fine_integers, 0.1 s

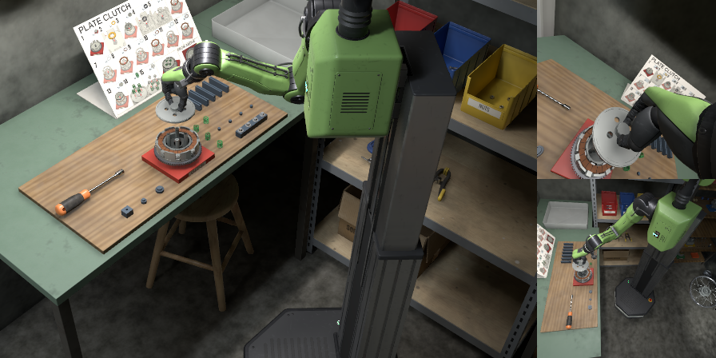R 441 -331 1066, 2 -1 -100, 71 -70 2, 11, tips 15 28 124, 15 63 125, 7 44 63, -10 42 56. Base. Camera 318 1284 2317, -6 -72 -69, -100 5 4
44056,-33061,106566,28802,12055,227,1100,1497,2796,12437,1513,6348,12521,669,4444,6315,-991,4222,5606,0,0,0

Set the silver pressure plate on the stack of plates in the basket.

44070,-32967,105252,28769,12335,296,0,1688,4747,11839,1829,4493,11874,667,4447,6308,-986,4141,5651,0,-1,1
